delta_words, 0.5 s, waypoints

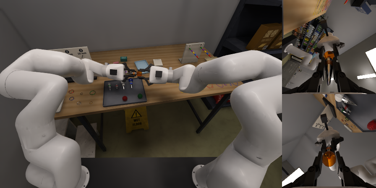R 6 465 571, -99 4 16, -10 66 -75, 33. L -56 468 582, 99 -3 -16, 7 -81 59, 19. Camera 644, 0 75 66, 100 0 0

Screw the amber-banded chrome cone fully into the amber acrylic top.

R right 1 down 1 near 1 tipnear 69 cw 2 tipleft 12 close 10 L right 1 up 1 near 1 tipaway 69 ccw 2 tipright 12 close 19
